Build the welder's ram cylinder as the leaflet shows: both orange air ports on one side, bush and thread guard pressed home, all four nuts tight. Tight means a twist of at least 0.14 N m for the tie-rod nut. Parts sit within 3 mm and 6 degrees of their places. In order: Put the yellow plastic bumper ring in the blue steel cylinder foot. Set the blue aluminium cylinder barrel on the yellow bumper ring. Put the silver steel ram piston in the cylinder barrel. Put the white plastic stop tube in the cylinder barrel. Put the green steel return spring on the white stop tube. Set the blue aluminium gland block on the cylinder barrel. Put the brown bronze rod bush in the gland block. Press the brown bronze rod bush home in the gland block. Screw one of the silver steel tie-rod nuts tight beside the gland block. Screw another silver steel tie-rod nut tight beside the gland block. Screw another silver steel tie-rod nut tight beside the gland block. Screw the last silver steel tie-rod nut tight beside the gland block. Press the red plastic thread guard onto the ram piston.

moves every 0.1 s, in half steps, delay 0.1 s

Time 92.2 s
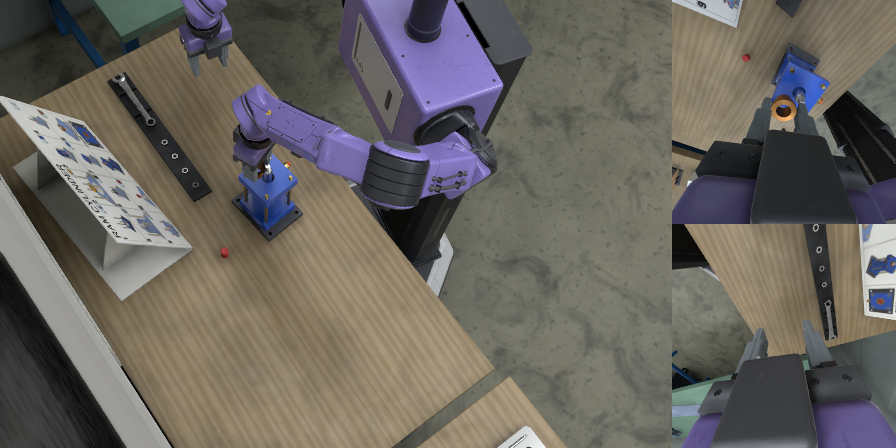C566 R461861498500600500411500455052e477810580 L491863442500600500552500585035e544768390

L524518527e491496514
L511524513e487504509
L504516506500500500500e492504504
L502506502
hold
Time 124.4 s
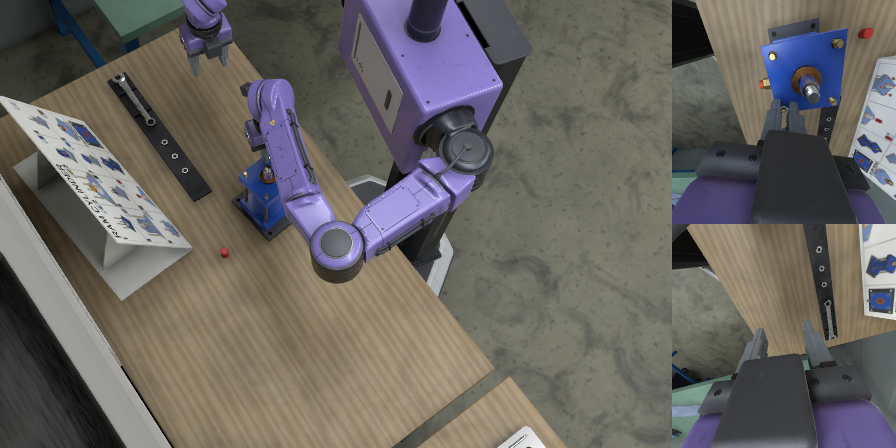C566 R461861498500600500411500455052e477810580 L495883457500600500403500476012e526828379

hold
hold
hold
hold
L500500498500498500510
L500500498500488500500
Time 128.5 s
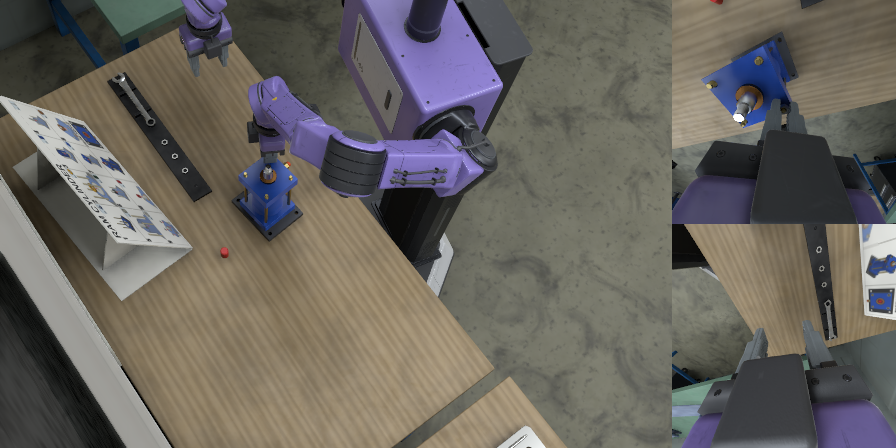C566 R461861498500600500411500455052e477810580 L495883457500600500506500600012e527783394

L500500498500646500500
L500500498500648500500e492562459
L500500498500648500500
L500500498500648500500e494562468
L500500498500648500500
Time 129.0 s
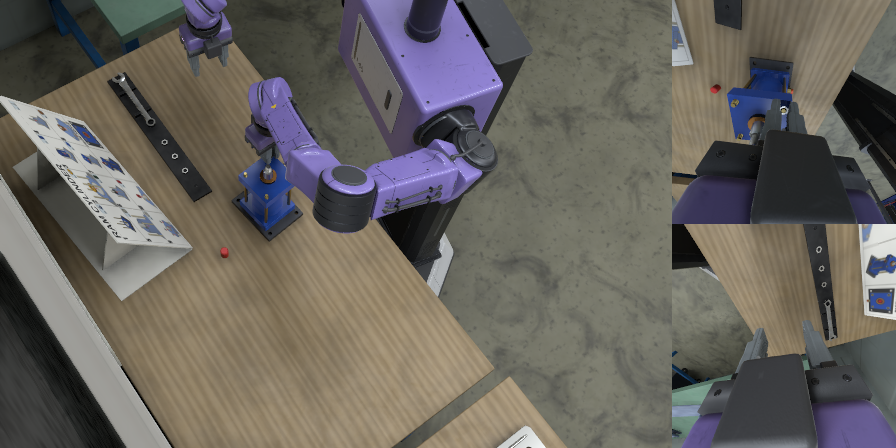C566 R461861498500600500411500455052e477810580 L495883457500600500589500546012e526795386

L500500498500646500500e497558474
L500500498500646500500
L500500498500646500500e499558480
L500502498500648500500
L500502498500648500500e501556482
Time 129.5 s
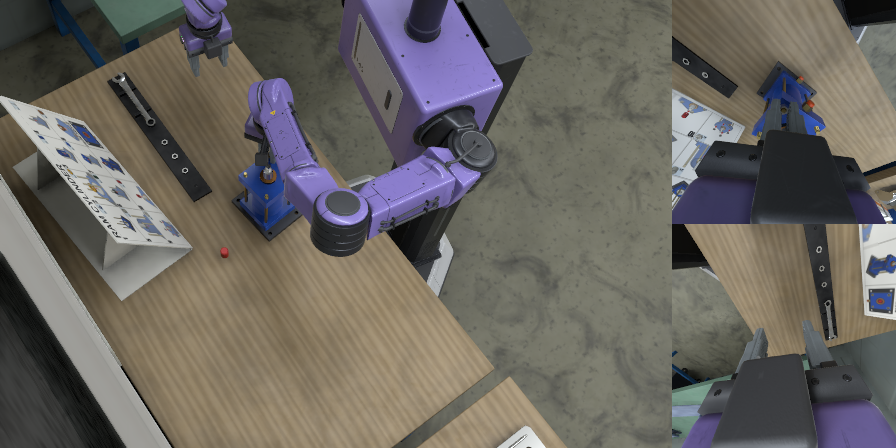C566 R461861498500600500411500455052e477810580 L495883457500600500585500447012e525806382

L500502498500648500500
L500502498500648500500e503556486
L500502498500648500500
L500502498500648500500e502554492
L500502498500646500500
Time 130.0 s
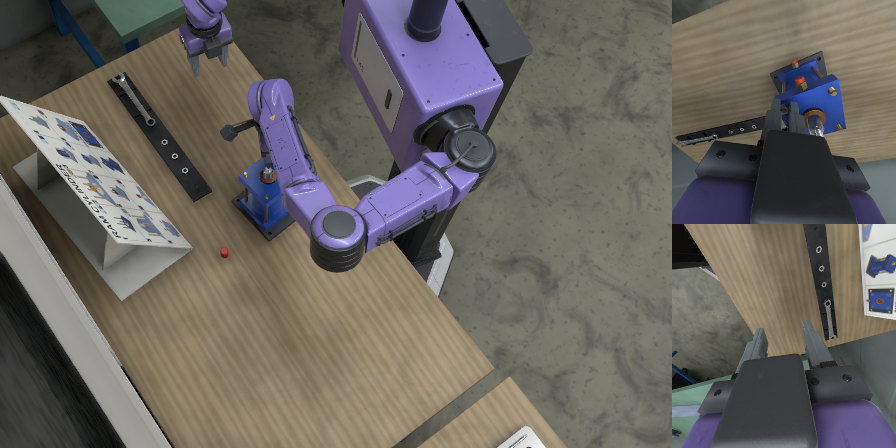C566 R461861498500600500411500455052e477810580 L495883457500600500496500400012e525816380

L500502498500646500500e504552496
L500502498500648500500
L500502498500648500500e506554498
L500502498500640500500
L500502498500602500500
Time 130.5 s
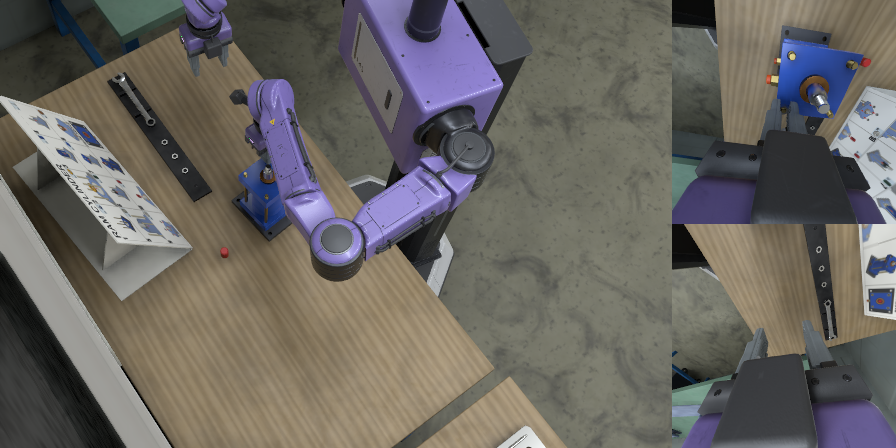C566 R461861498500600500411500455052e477810580 L495883457500600500412500453012e526826379

hold
hold
hold
hold
hold
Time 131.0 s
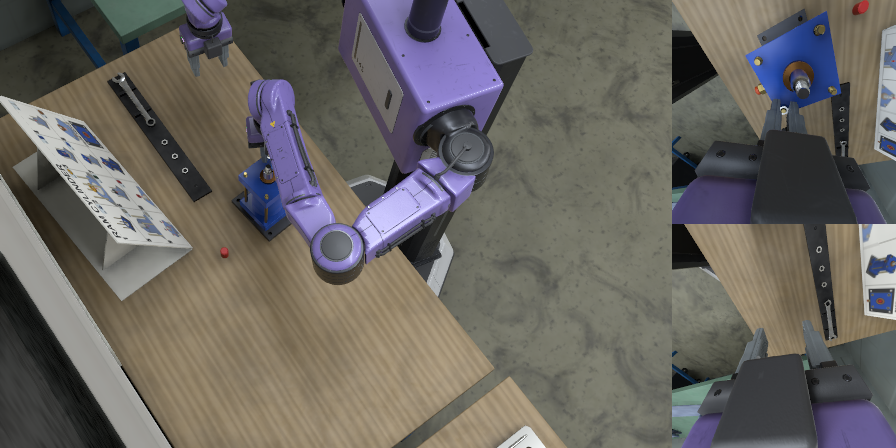C566 R461861498500600500411500455052e477810580 L495883457500600500401500486012e527828379

L500500498500500500500
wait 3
L500500498500496500510
L500500498500486500500
L500500500500448500500
L502500502500406500500e494470504
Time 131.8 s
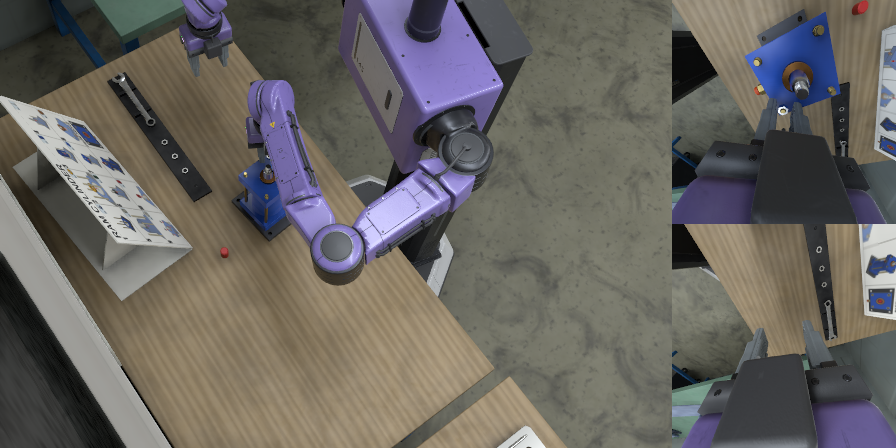C566 R461861497500600500411500455052e477810580 L495883457500600500402500482022e527827379

L502500502500372500500
L502500502500358500500e496458500
L500500500500354500500
L500500500500354500500e496454504
L500500500500354500500
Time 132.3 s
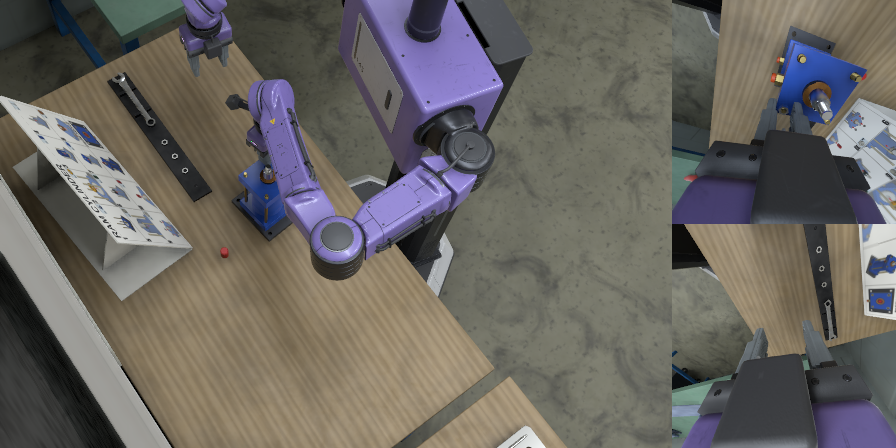C566 R461861497500600500411500455052e477810580 L495884457500600500452500412022e525818380

L500500500500354500500e498454506
L500500500500352500500
L500498500500352500500e500454508
L500498500500352500500
L502500500500354500500e501450510
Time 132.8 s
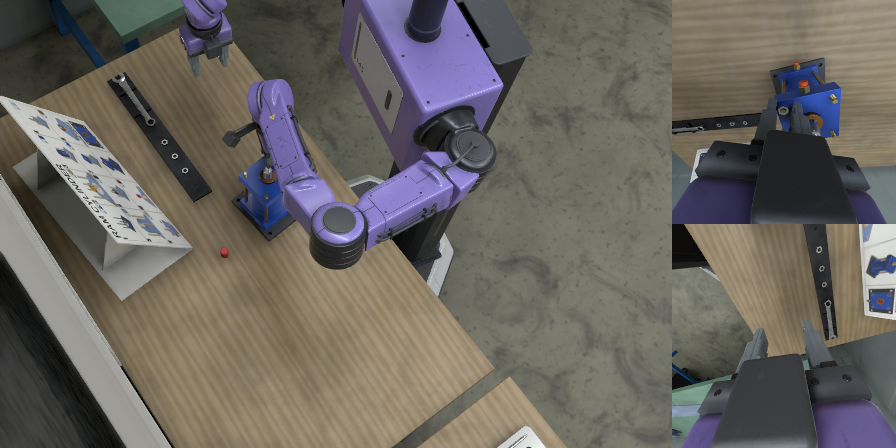C566 R461861498500600500411500455052e477810580 L495884457500600500551500414022e525808381

L502500500500354500500
L502500500500354500500e501450518
L500498500500352500500
L500498500500352500500e503448522
L500498498500352500500
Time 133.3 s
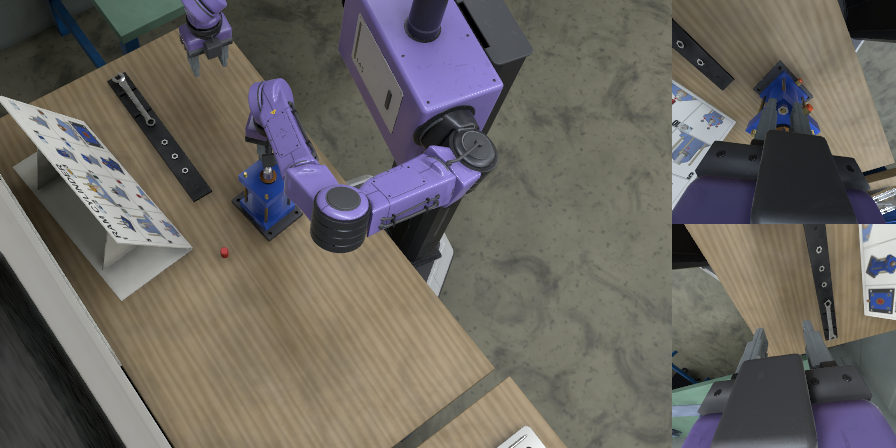C566 R461861497500600500411500455052e477810580 L495884457500600500600500501022e525797385

L500500500500354500500e504448528
L500500500500354500500
L500500500500354500500e506448536
L500498500500354500500
L500498500500354500500e510446543
